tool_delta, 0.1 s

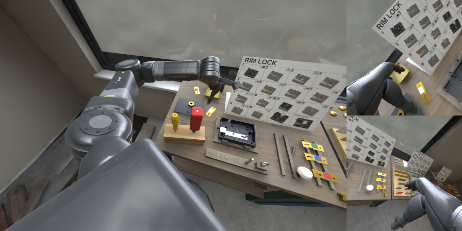R 504 220 -68, 0 100 0, 75 0 66, 96, tips 15 -12 123, 21 106 124, 4 106 125, -13 107 122, -28 104 102. L 193 436 443, 0 100 1, -66 1 -75, 96, tips 15 12 123, 24 -104 125, 6 -106 126, -10 -40 66, -21 -40 59. Base. Head 49 51. Camera 557, -4 80 60, 100 5 0

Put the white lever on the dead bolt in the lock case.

R500500500 L505506512499501500500t500500500i500498500m500500500l500500499 B500500500
